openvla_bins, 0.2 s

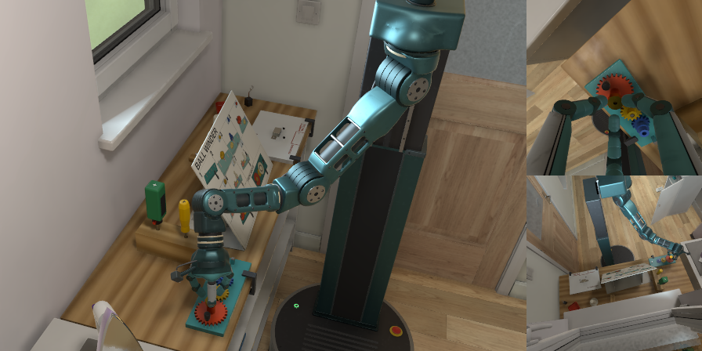R -128 290 1331, -6 80 60, -14 -60 79, 28, tips 0 -21 152, 19 11 153, -21 12 153. Base. Camera 1927, 6 -80 -60

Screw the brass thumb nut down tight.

133 104 114 116 123 142 88 128 119 129 135 132 129 123 132 128 128 128 128
